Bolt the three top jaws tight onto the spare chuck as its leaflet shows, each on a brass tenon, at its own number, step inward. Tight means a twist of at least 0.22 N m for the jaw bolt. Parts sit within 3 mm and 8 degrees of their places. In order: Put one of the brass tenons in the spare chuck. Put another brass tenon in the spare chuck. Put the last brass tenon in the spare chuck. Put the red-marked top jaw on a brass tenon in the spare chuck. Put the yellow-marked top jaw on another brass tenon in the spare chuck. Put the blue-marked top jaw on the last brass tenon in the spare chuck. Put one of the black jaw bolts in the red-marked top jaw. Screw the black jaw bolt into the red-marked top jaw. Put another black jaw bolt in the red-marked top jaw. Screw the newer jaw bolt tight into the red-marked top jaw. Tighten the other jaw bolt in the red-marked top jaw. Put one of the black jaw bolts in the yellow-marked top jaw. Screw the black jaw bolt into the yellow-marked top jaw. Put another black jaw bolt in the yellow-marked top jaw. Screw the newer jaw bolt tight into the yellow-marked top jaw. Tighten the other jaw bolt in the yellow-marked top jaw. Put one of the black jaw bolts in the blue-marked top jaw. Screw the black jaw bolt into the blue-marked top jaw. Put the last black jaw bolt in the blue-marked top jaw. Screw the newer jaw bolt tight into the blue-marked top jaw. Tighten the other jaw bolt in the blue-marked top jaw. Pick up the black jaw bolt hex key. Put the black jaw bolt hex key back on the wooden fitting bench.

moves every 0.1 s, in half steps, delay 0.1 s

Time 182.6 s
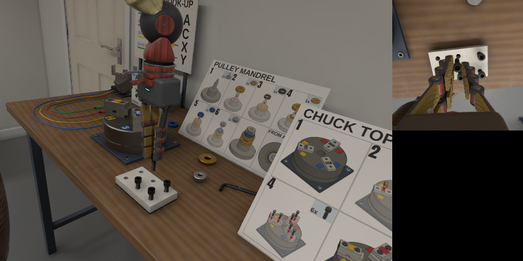C524 R484571384501600500568499426014e411428363

R469416544500424502500
R465430553500412502500
R457448560500406502500
R451458566501406502500
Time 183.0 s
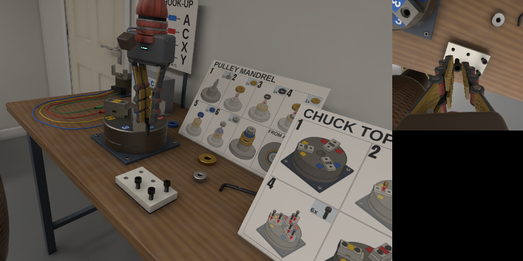C524 R477554392501600500595499469014e399421363

R448470570501406502500
R445480573501406502500
R445490575502406500500
R447496574502406500500
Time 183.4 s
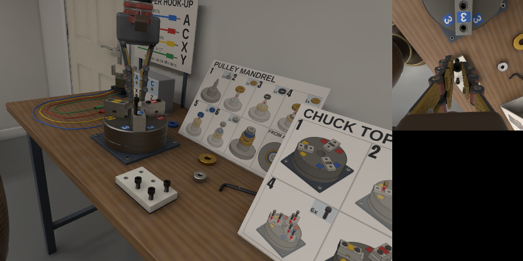C524 R467547407500600499592500538014e391418366

R445498573501406502500
R445500575501406502500
R445500575502406500500
R445502573502406500500
